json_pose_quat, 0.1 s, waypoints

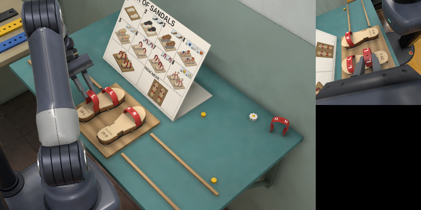R 314 279 96, 0 -71 -71, -100 0 1, 21. Base. Camera -180 -645 1176, 44 50 -75, 76 -65 0
{"arm": {"position": [0.314, 0.279, 0.096], "rotation": [0.273, 0.654, -0.652, 0.270], "gripper": 0.021}, "base": [0.000, 0.000, 0.000]}

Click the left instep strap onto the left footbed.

{"arm": {"position": [0.314, 0.279, 0.095], "rotation": [0.272, 0.656, -0.651, 0.270], "gripper": 0.013}, "base": [0.000, -0.001, 0.000]}
